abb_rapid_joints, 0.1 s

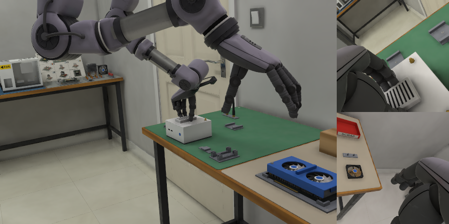R joints -14 8 119 5 -68 4, 400 -300 303, 0 0 -100, 100 0 0, 96, tips 15 -12 123, 26 105 124, 5 106 125, -16 106 122, -40 102 103. L joints -27 0 81 -25 -83 147, 91 366 84, 1 1 -100, 73 -68 0, 33, tips 15 -24 124, 23 -72 125, 5 -72 125, -12 -43 55, -28 -40 51. Torso joints 764. Base. Camera 434 -942 475, -30 92 -26, 96 29 -7
T_ROB_R: MoveAbsJ [-14.1,7.8,119.1,5.3,-67.7,4.0], vmax, fine, tool0;
T_ROB_R: g_MoveTo 96.0;
T_ROB_R: Set_thumb [15.0,-12.1,123.1];
T_ROB_R: Set_index [25.9,105.4,124.4];
T_ROB_R: Set_middle [5.0,106.3,125.3];
T_ROB_R: Set_ring [-16.1,106.2,121.7];
T_ROB_R: Set_little [-39.7,102.0,103.2];
T_ROB_L: MoveAbsJ [-27.3,0.2,81.1,-24.7,-82.9,147.1], vmax, fine, tool0;
T_ROB_L: g_MoveTo 32.9;
T_ROB_L: Set_thumb [15.1,-24.1,124.2];
T_ROB_L: Set_index [22.7,-72.0,125.2];
T_ROB_L: Set_middle [5.0,-72.0,124.9];
T_ROB_L: Set_ring [-11.8,-43.2,55.3];
T_ROB_L: Set_little [-27.7,-40.0,51.0];
Set_torso [763.7];
Set_base [0.0,0.0,0.0];

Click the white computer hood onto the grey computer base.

T_ROB_R: MoveAbsJ [-14.1,8.0,119.2,5.4,-67.8,4.1], vmax, fine, tool0;
T_ROB_R: Set_thumb [15.0,-12.0,123.1];
T_ROB_L: MoveAbsJ [-26.4,-0.1,78.2,-24.9,-81.2,147.9], vmax, fine, tool0;
T_ROB_L: g_MoveTo 18.1;
T_ROB_L: Set_thumb [24.0,-79.9,90.2];
T_ROB_L: Set_index [19.7,-40.0,112.2];
T_ROB_L: Set_middle [5.0,-42.0,110.9];
T_ROB_L: Set_ring [-11.7,-43.3,55.2];
T_ROB_L: Set_little [-27.5,-40.1,51.0];
